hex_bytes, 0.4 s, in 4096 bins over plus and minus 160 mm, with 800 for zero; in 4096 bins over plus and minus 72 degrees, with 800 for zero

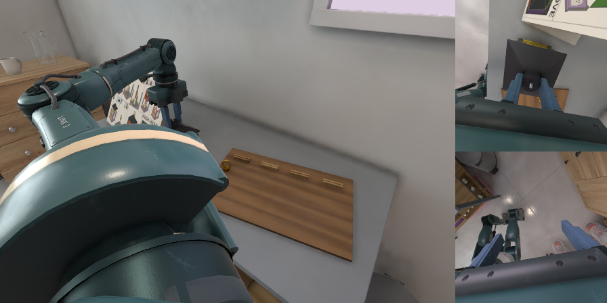R 372 187 -297, 0 100 0, 44 0 -90, 110. L -173 350 625, 0 100 -1, 60 1 80, 32. Base. Head 64 37. Camera 1330, 0 60 80, 100 0 0

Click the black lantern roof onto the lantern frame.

8008008008008008000007FE803832800800800FFF800800800800800
